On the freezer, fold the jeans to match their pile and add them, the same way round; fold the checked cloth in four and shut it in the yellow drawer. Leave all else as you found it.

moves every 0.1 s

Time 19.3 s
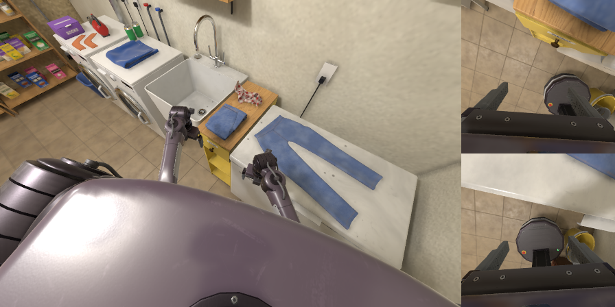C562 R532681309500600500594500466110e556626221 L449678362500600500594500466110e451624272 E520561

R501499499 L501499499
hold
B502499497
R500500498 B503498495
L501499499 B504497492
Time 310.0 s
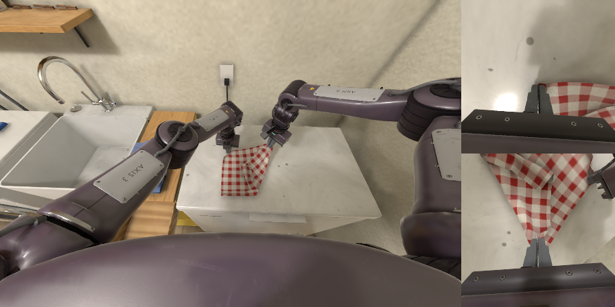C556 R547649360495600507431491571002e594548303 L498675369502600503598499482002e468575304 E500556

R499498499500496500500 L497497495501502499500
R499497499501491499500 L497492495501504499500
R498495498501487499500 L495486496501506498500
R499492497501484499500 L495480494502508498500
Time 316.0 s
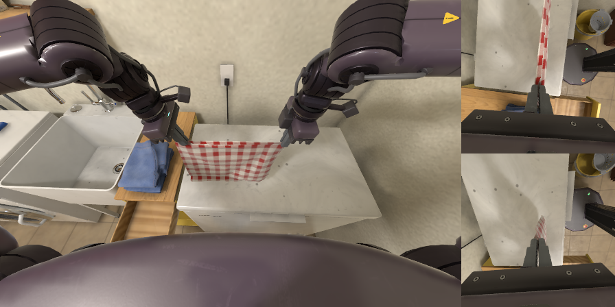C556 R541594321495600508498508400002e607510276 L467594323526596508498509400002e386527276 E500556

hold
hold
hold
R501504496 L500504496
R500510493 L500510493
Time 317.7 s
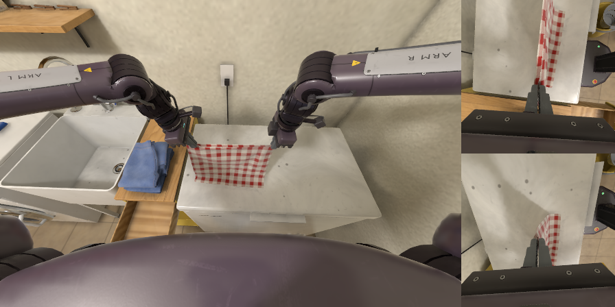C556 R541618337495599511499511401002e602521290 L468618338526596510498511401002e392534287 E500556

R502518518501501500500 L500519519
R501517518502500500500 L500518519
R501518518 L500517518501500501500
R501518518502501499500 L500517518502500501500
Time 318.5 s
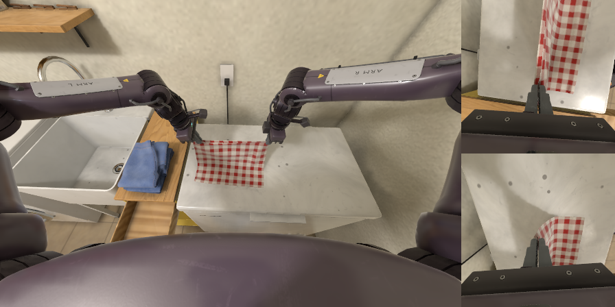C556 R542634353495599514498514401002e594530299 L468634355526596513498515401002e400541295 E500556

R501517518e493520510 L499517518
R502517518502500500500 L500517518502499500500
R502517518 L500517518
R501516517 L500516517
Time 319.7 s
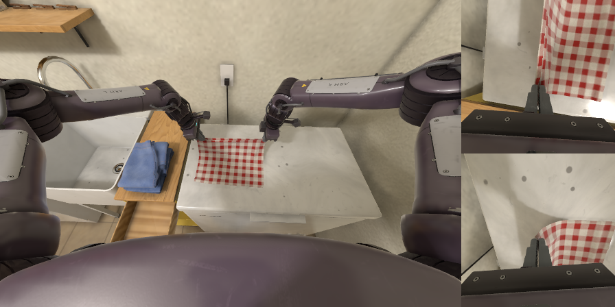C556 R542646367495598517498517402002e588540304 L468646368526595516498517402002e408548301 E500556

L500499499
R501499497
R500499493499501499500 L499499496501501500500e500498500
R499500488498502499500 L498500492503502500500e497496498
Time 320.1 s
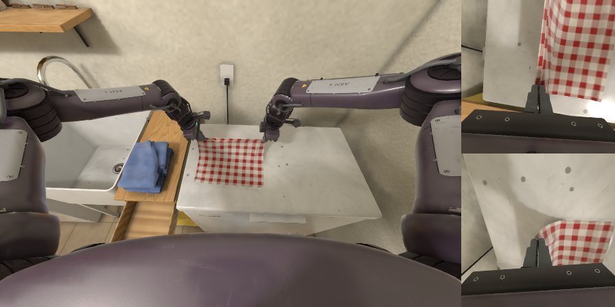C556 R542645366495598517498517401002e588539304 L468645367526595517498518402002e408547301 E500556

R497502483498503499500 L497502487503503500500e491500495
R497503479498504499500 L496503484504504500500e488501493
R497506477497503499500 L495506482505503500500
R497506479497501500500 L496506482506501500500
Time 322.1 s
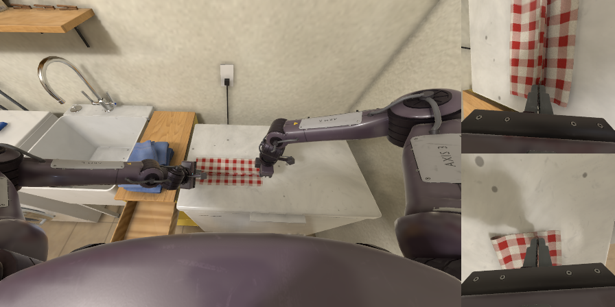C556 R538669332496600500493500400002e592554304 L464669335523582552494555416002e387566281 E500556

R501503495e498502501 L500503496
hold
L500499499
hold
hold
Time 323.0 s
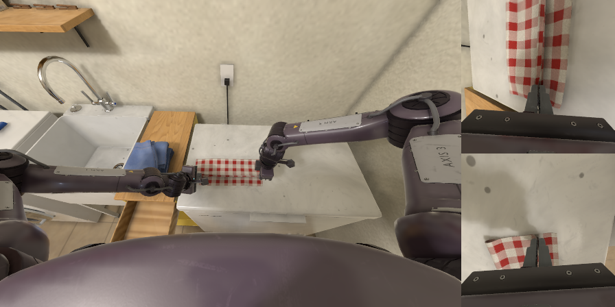C556 R538670330497600501493500400002e593554304 L464671332520581555494557418002e387569280 E500556

R501502495 L499501493502499501500
R500502496e501507499 L499501493502499501500
R501501497 L500501495
hold
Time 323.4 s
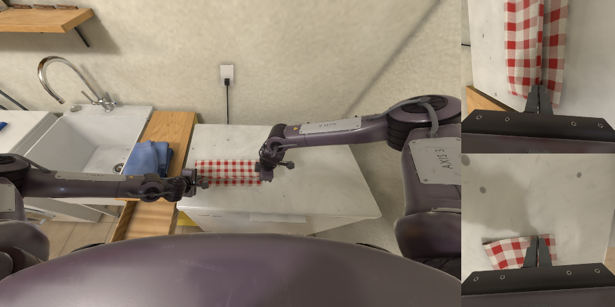C556 R538671328497600500493500400002e594556303 L464671330519580557495559419002e386570279 E500556

hold
hold
R501499499500500500528 L500499500500500501528
L500498501
R501499496 L500497503
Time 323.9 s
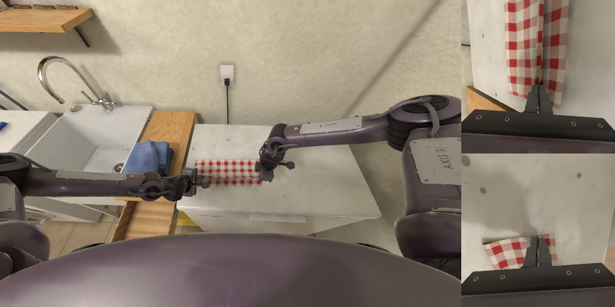C556 R538671328496600500493500400002e594556303 L464671330518580557494559419002e387570279 E500556

R501499493 L500496504
R501498492 L500496502
R499496492 L501496498
R499494492 L500494493
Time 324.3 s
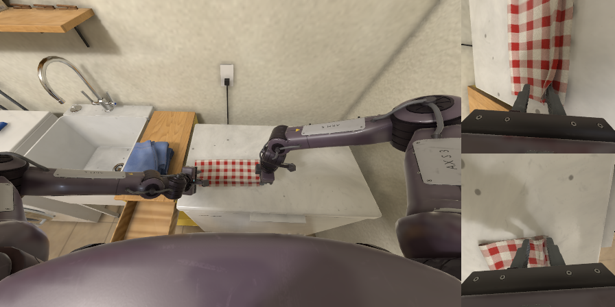C556 R538670325497600500493500400030e595556302 L464669331518580557494559419030e386570279 E500556

R500492493 L498491488
R500488493 L498489485
R500485495 L498487484
R500481497 L497485486
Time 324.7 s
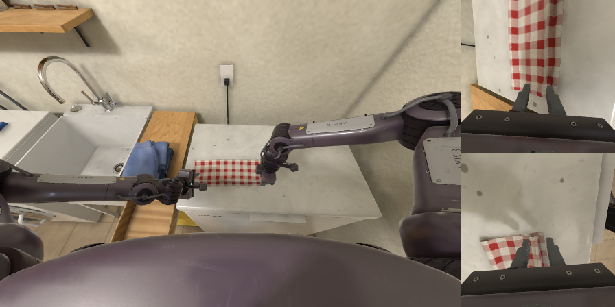C556 R538665323497600500493500400030e597553301 L463664325518580557494559419030e383568275 E500556

R500478501 L497483490
R500479505 L497482496
R500482506 L498483500
R501489504 L499489501
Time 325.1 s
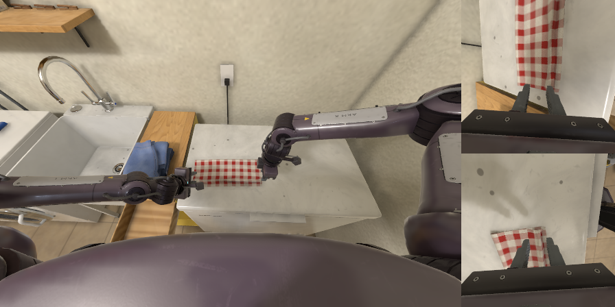C556 R538656326497600501493500400030e598549301 L462657324518580557494559419030e380564271 E500556

hold
hold
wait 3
R501500499 L501500499
L502500499
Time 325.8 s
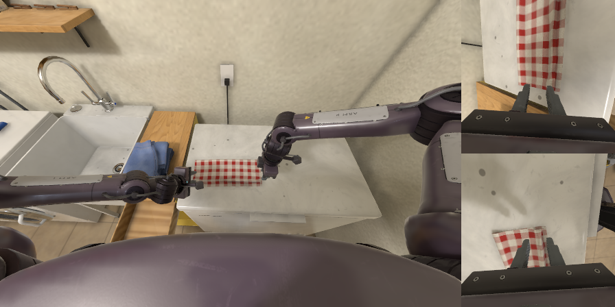C556 R538656326497600500493500400030e599548300 L462657324518580557494559419030e379564270 E500556

hold
hold
hold
R499499503500503500515 L501499497499496498515
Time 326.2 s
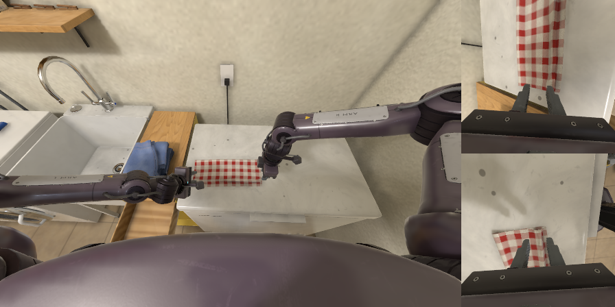C556 R538656326497600500492500400030e599548300 L462657324518580557495559419030e380564271 E500556

R498498508499506500500 L504499495497492497500
R496498513499509499500 L507499494494489496500e507503513
R494498516499512499500 L509499494492487494500e511503516
R493498516499513500500 L509499494492485494500e511505517
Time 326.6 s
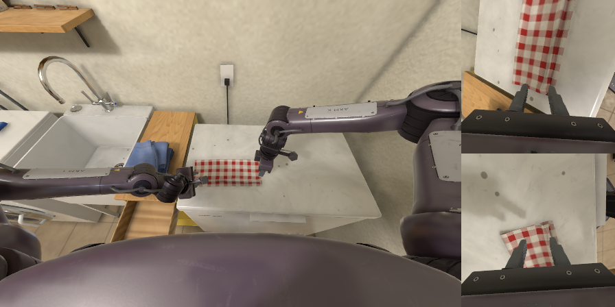C556 R535656332497600499477499403045e595549303 L465657321515584552514550415044e382565275 E500556

R493498516499513500500 L510499493492485494500e513507517
R492499515500513499500 L512499493492485494500
R491499515500513499500 L512500494492484494500
R491499514499514499500 L511500495492484495500
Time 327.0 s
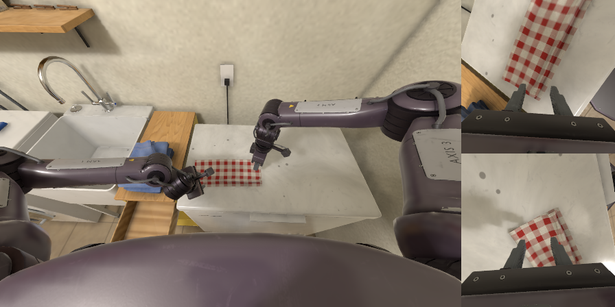C556 R532656339498600498458498409045e589551305 L470657319511589545538538416045e388569282 E500556

R490499513499514499500 L512500495493484495500
R488500511499514499500 L513501496493484496500
R486501510499515499500 L514502496493484496500
R484501510500515499500 L515502496493484496500
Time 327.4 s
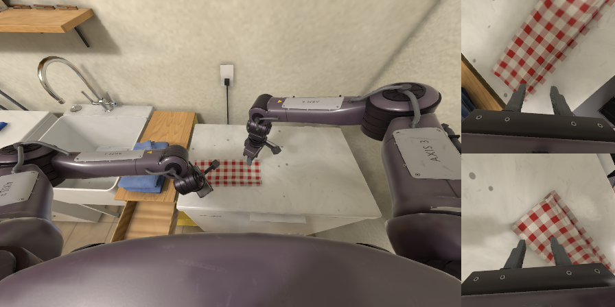C556 R526656345499600497438497421045e582553308 L476658318508593537560526424045e396574289 E500556

R483502510500515499500 L515501497492484496500e522505517
R482502509499515499500 L515501498492484496500
R481502508499515499500 L516502498493484496500
R482502506499515499500 L515503498493484496500e519499513
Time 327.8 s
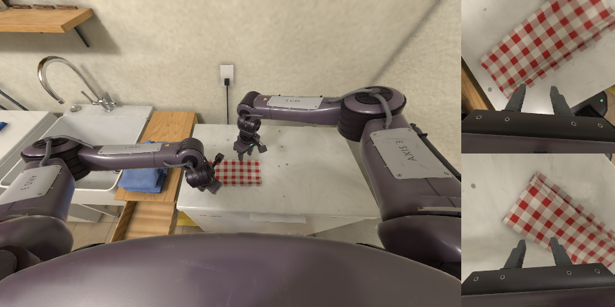C556 R518657349500600495422497438045e572557310 L483659317506596528578513439045e405577295 E500556

R484502505499516499500 L514503499493484496500e518493514
R483503504500516499500 L515502501493484497500e520493514
R482506503500516499500 L516503501493484499500e524494515
R481507503499516499500 L516505502494484500500e526493515
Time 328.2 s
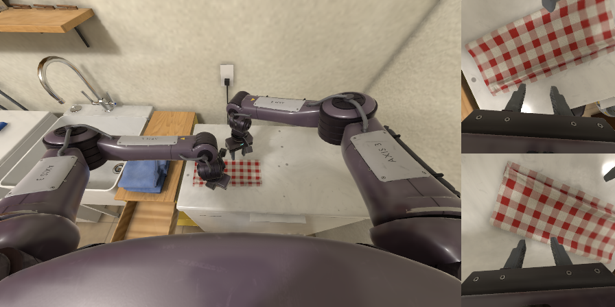C556 R510660351500600494409498459045e563560311 L489661318503598518591505459045e415574301 E500556

R481508503499516499500 L515506502494483500500e525495512
R482507502499516499500 L514506502494483499500e521500508
R484508500499516499500 L513507502494484499500
R486511500499516499500 L512509502494484500500
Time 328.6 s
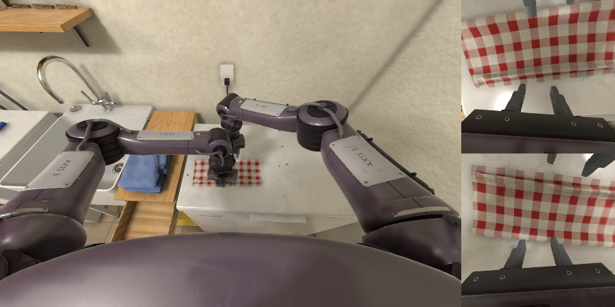C556 R502663352500600491401499483045e552565310 L495664319500600509599501483045e424574305 E500556

R488512499500515499500 L511511502495484500500
R491511499500512499500 L508512501496487499500
R495509498500508499500 L505511500497491499500
L502506499
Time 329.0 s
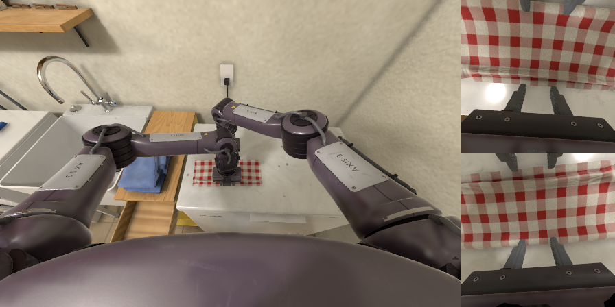C556 R498668352500600491400500499045e544570308 L498669320500600503600500501045e429578305 E500556

L501501499500499500500
hold
hold
hold
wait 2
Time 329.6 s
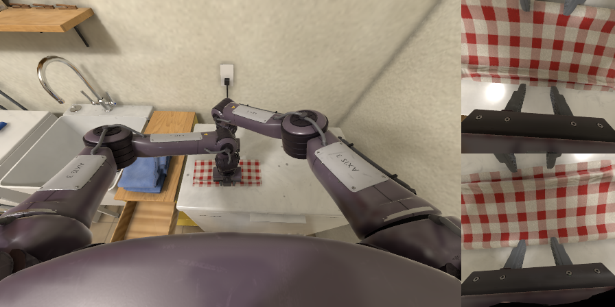C556 R498668353500600491400500499045e544570308 L498669320500600503600500501045e430578305 E500556

L500499500
hold
L500499499
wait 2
R501501498 L500502499
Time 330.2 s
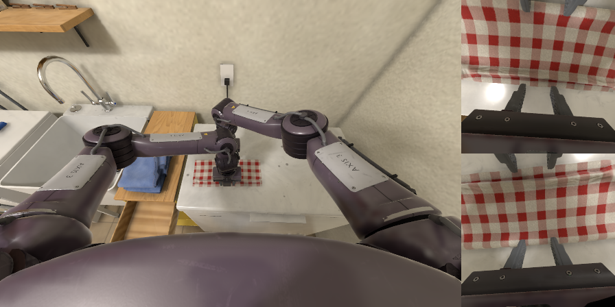C556 R498668353500600491400500499045e544570308 L498669320500600503600500501045e430578305 E500556

R501504498 L499504498499500500500
R500507497 L499507498
R500508498 L499509498499500500500
R501509498 L499510498
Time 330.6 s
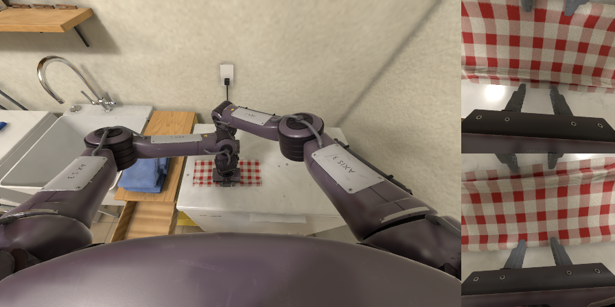C556 R498671353500600491400500499045e542571307 L498672320500600502600500501045e430580304 E500556

R501509498 L500509499
R501507498 L501506499
R501504498 L500504499
R501502497
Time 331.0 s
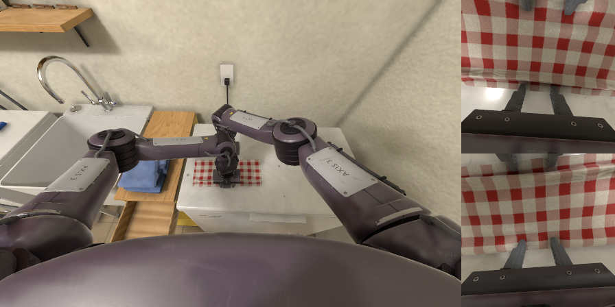C556 R498675353500600491400500499045e539574306 L498675320500600502600500501045e430581304 E500556

hold
hold
R501501497500500500497 L500502499500500500497
hold
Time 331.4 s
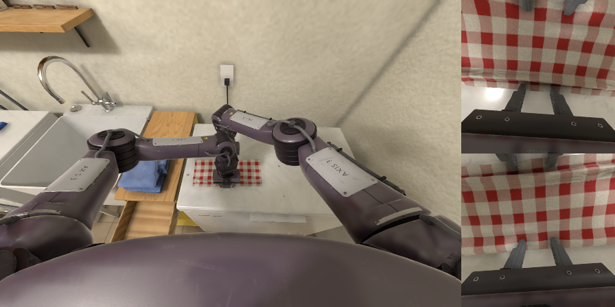C556 R498675353500600491400500499045e539574307 L498675320500600502600500501045e430581304 E500556

hold
L500502499500500500497
R501501497500500500497
L499502499499500500497
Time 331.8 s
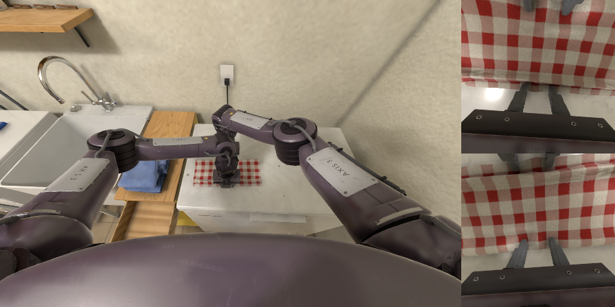C556 R498675353500600492400500499039e540574307 L498675320500600502600500501039e430581304 E500556

R502501498500500500497
L499502499500500501497
R501501497500500500497
L500502499500500500497
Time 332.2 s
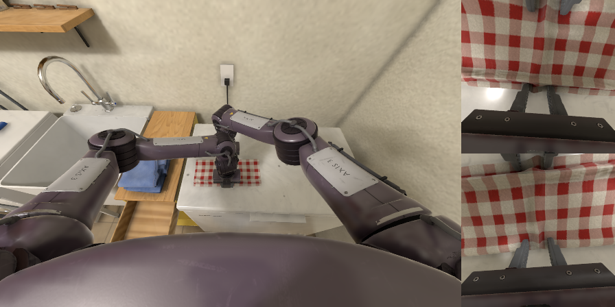C556 R498675353500600492400500499034e540574307 L498675321500600502600500501033e430581305 E500556

R502501497499500500497
L499502498500500500497
R501501498500500500497
L499502498500500500497
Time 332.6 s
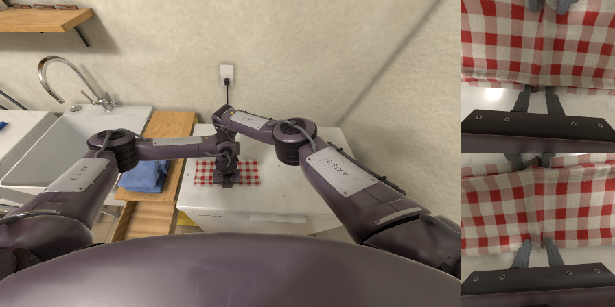C556 R498675353500600491400500499028e540574307 L498675320500600502600500501027e430581304 E500556

R502501497500501500497
L500502499500500501497
R501501497500500500497
L500502499500500500497
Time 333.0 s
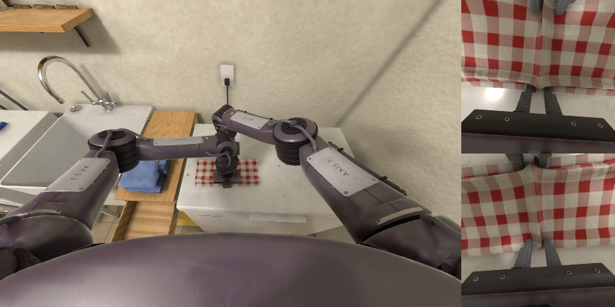C556 R498675353500600492400500499022e540574307 L498675320500600502600500501022e431581304 E500556

R501501497500500500497
L499502498499500500497
R501501498499500500497
L499502499500500500497
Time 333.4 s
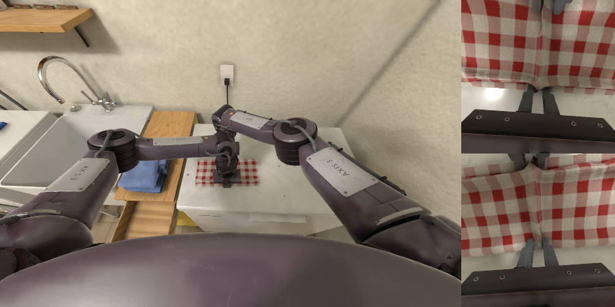C556 R498675353500600491400500499017e539574306 L498675320500600502600500501016e430581304 E500556

R502501497500500500497
R502501497 L499502498500500501497
R502501497500500500497
L500502499500500500497
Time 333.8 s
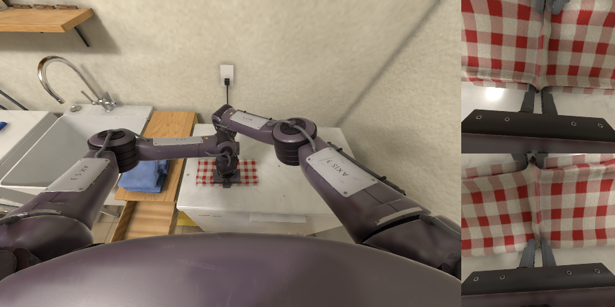C556 R498675353500600491400500499011e539574306 L498675320500600502600500501011e430581304 E500556

R501501497500500500497
hold
R501501498500500500497
hold
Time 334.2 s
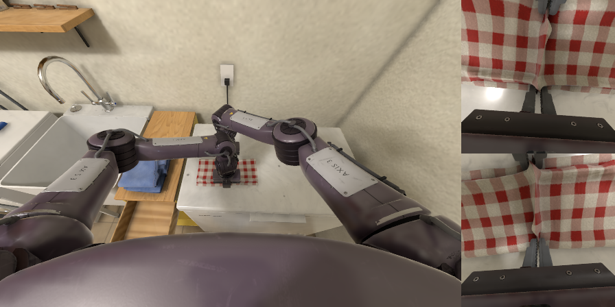C556 R498675353500600491400500499003e539574307 L498675321500600502600500501009e430581304 E500556

hold
hold
hold
R501501498500500500508
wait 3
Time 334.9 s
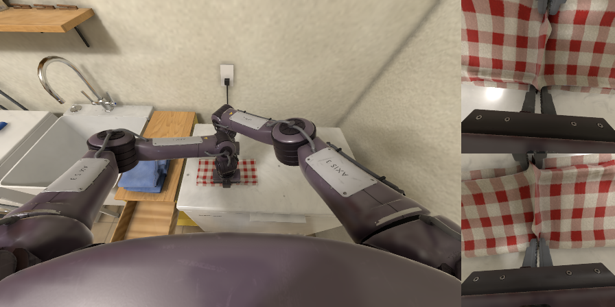C556 R498675353500600491400500499004e539574307 L498675321500600502600500501009e430581304 E500556

R501502498
hold
hold
R501502498500500500490
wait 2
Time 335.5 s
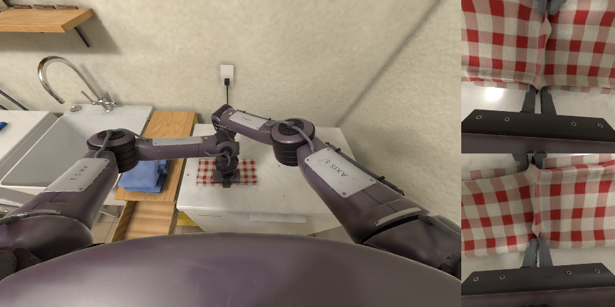C556 R498675353500600491400500499004e538574306 L498675321500600502600500501009e430581305 E500556

R501501498
hold
hold
L499501498
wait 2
L500502498499500501505
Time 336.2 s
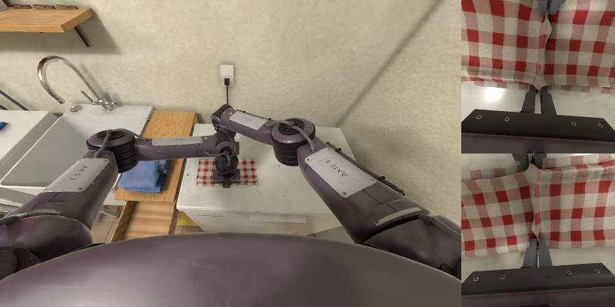C556 R498675353500600491400500499003e539574306 L497675321500600502600500501009e430581304 E500556

hold
L500502498500500500500
hold
L499501498
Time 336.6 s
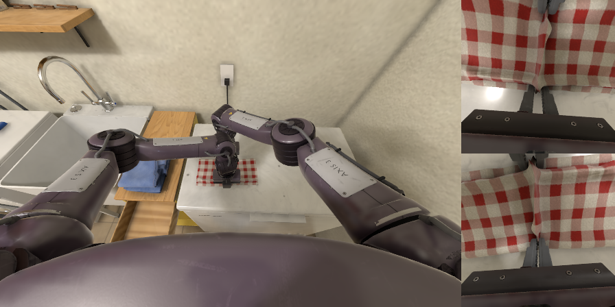C556 R498675353500600491400500499003e539574306 L498675321500600502600500501014e430581304 E500556

L499501498501500500500
L500501499504500500500
L500500498508500500500e498498500
L500500498511500500500
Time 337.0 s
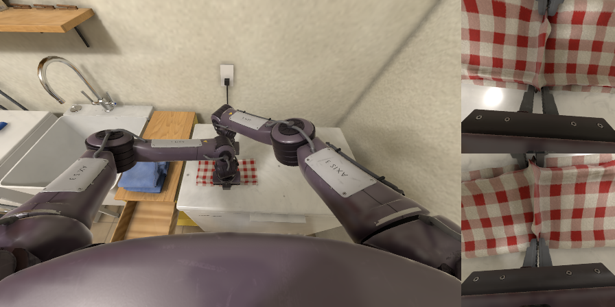C556 R498675353500600491400500499003e538574306 L498675320500599511600500501014e429581304 E500556

L500499499512500500500
L500499499512500500500
hold
hold
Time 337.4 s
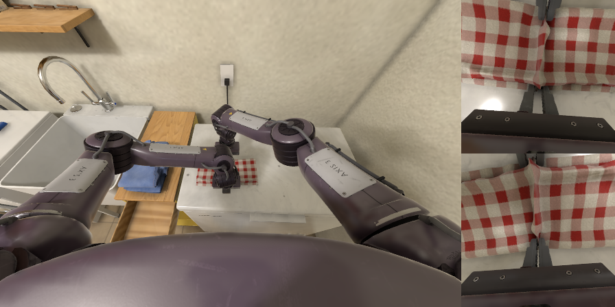C556 R498675353500600491400500499003e538574306 L497675320500597524600500501014e428581304 E500556

hold
hold
L500499499501500500493
L500499499501500500493
L500500499500500500493
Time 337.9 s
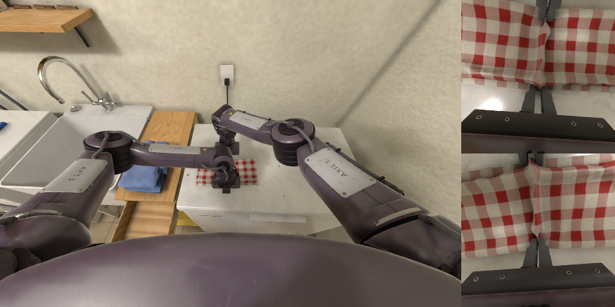C556 R498675353500600491400500499003e538574306 L497675320500597524600500501006e428581304 E500556

L500500499500500500495
hold
hold
hold
hold
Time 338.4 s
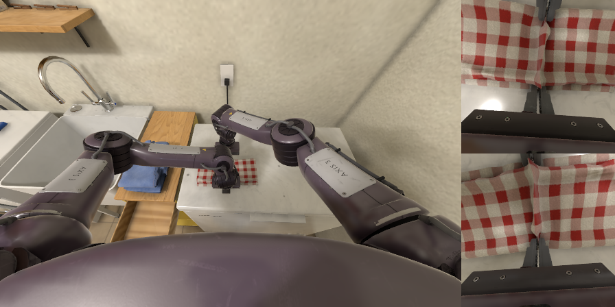C556 R498675353500600491400500499003e538574306 L497674320500597525600500500004e427581304 E500556

hold
hold
L501501500500499500490
hold
L500501499499500500500
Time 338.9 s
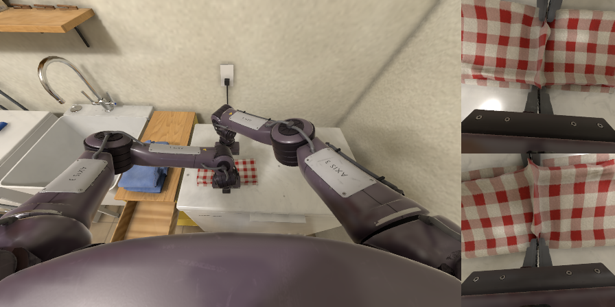C556 R498675353500600491400500499003e538574306 L497674320500597525600500501002e428581304 E500556

hold
hold
hold
R502495498 L500496499
R502489498 L500490499
